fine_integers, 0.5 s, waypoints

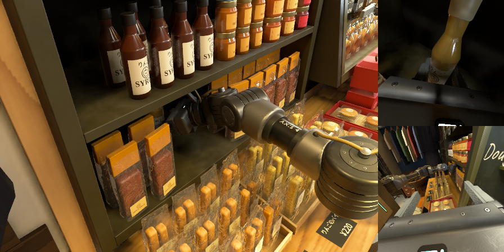R 481 -76 259, 6 100 -7, 100 -6 4, 110. L 795 572 72, 83 43 -35, 45 -89 0, 47. Camera 266 942 476, 61 -57 -55, -71 -71 -4
48069,-7601,25929,-12884,-12635,-12526,11000,79543,57237,7166,-23182,-5582,-16072,4699

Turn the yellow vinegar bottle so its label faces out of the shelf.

48003,-7634,25995,-12878,-12635,-12533,11000,79477,57256,7010,-23185,-5552,-16090,7999
